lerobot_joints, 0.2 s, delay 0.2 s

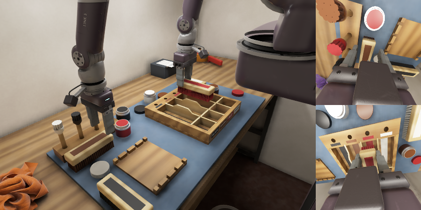R joints -15 44 32 91 -1 13 16, 421 -92 932, 1 0 -100, 0 -100 0, 45. L joints 14 58 23 79 0 20 -101, 470 289 899, -1 0 -100, -100 -4 1, 62. Torso joints 869. Base. Camera -7 579 1276, 56 -66 -50, -77 -64 -2
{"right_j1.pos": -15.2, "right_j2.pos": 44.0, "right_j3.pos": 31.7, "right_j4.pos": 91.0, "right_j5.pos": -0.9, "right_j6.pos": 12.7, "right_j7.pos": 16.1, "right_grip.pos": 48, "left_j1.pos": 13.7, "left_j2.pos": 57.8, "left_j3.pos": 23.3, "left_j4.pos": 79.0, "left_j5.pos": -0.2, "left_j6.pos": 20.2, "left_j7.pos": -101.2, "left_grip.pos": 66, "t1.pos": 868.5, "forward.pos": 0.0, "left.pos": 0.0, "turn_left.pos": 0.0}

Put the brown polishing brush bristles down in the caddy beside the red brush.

{"right_j1.pos": -15.1, "right_j2.pos": 44.0, "right_j3.pos": 31.7, "right_j4.pos": 90.9, "right_j5.pos": -0.9, "right_j6.pos": 12.9, "right_j7.pos": 16.0, "right_grip.pos": 38, "left_j1.pos": 13.8, "left_j2.pos": 58.7, "left_j3.pos": 23.5, "left_j4.pos": 78.3, "left_j5.pos": -1.0, "left_j6.pos": 19.4, "left_j7.pos": -101.3, "left_grip.pos": 66, "t1.pos": 868.6, "forward.pos": -0.1, "left.pos": 0.1, "turn_left.pos": 0.0}
